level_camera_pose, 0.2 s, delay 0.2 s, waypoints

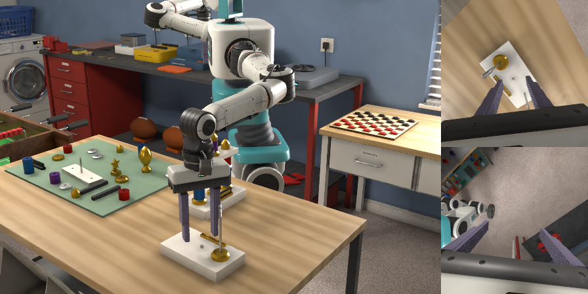R -76 413 2248, 0 100 0, -8 0 100, 128. L -53 576 975, -1 100 -1, -93 -1 -36, 57. Base. Camera 1506, 0 35 94, 100 1 0
R481603812500600500492500600128 L487644494499600499407499464057 B500500500

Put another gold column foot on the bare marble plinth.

L467642510499600500409500458057
